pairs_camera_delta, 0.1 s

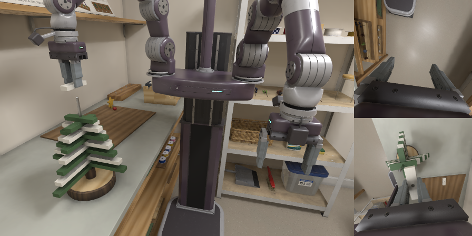R -328 -112 649, -3 92 39, -97 -12 22, 23. L 256 111 495, -2 92 39, 98 10 -19, 94. Base. Camera 531, 2 -92 -39

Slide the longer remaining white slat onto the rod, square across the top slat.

R: position x=+2 y=+2 z=-3 grip=-23 | L: position x=+0 y=+0 z=+0 rotation rx=-0.1 ry=+0.0 rz=+0.0 | base forward=+0 left=+0 turn_left=+0.0
